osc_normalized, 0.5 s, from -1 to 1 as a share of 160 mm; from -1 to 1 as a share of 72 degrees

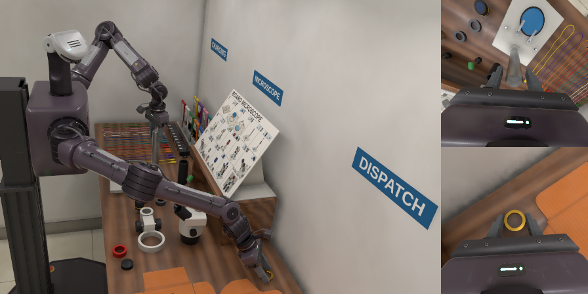R 677 -530 17, 54 -30 -79, -50 -87 0, 48. L 411 116 221, 0 0 -100, -41 91 0, 49. Base. Camera 133 -1339 942, 33 83 -45, 94 -31 11

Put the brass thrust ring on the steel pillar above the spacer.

[0.002, -0.001, 0.182, 0.000, 0.000, 0.000, 0.42, 0.004, -0.009, 0.183, 0.003, -0.006, 0.014, 0.10, 0.000, 0.000, 0.000]
